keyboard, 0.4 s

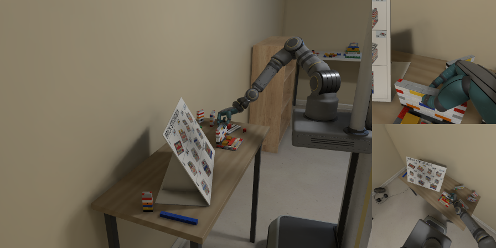R 157 567 1406, -30 72 -63, -90 1 43, 5, tips 13 25 104, 13 49 105, 6 38 52. Base. Camera 654, -1 37 93, 100 3 0

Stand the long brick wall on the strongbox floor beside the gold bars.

> f1 s1 x5
